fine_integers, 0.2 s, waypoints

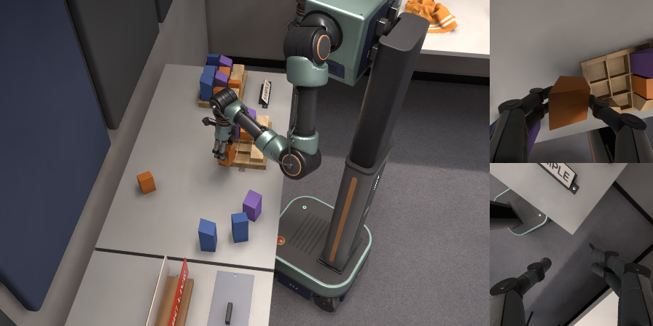R 382 -346 167, 0 0 -100, 92 -39 0, 59, tips 0 -39 145, 12 37 147, -12 38 147. L 305 302 131, 0 0 -100, 13 -99 0, 42, tips 0 29 145, 12 -30 146, -12 -30 146. Base. Camera -367 1161 1365, 36 -53 -77, -82 -57 0
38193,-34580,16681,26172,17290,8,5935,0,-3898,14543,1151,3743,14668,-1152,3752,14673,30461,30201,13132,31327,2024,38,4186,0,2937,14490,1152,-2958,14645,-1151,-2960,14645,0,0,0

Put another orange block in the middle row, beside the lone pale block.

38174,-34568,16690,26220,17320,-55,5963,0,-3919,14545,1152,3778,14672,-1152,3787,14677,29562,25125,13757,30972,5154,24,2725,0,439,13573,1152,-927,14085,-1151,-929,14085,-7,14,0
